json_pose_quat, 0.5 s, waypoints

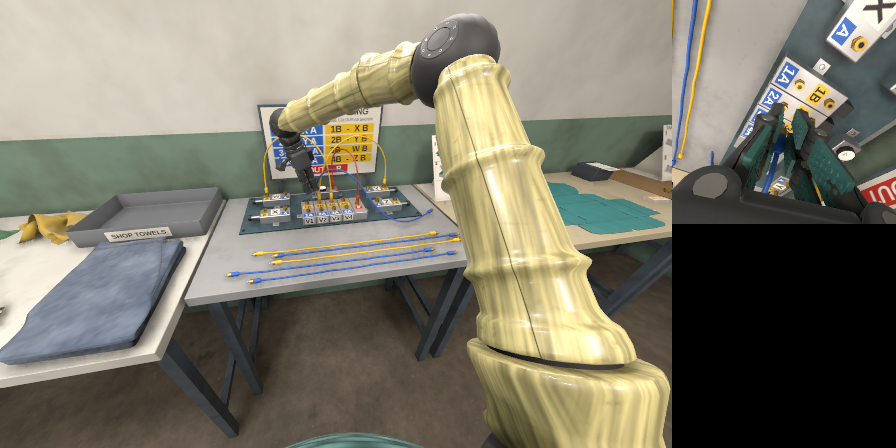R 885 -177 156, 4 -29 -96, 99 12 0, 13. Base. Head -18 34. Camera 134 -28 510, 78 -26 -57, -32 -95 0
{"arm": {"position": [0.885, -0.177, 0.156], "rotation": [0.112, 0.654, 0.742, -0.099], "gripper": 0.013}, "base": [0.000, 0.000, 0.000], "head": [-0.320, 0.601]}

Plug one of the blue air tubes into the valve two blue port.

{"arm": {"position": [0.888, -0.200, 0.137], "rotation": [0.189, 0.614, 0.750, -0.158], "gripper": 0.000}}
